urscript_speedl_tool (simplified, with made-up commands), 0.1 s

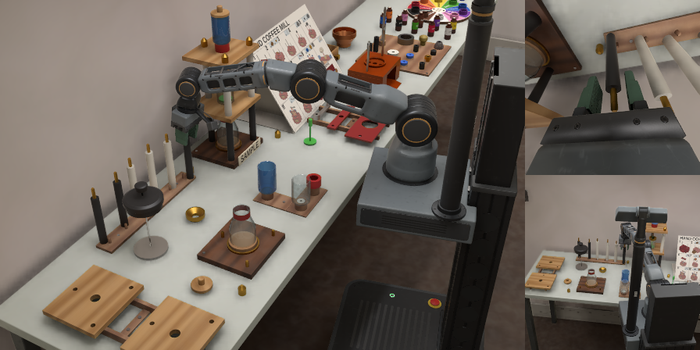R -256 1023 1697, -15 98 8, -50 0 -87, 38. Base. Camera 2006, -1 57 82, 100 3 0

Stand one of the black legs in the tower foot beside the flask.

speedl(in_tool([0.002, 0.000, 0.047, 0.00, 0.00, 0.00]), a=5)
rq_move(152)
set_base([0.000, 0.000, 0.00])
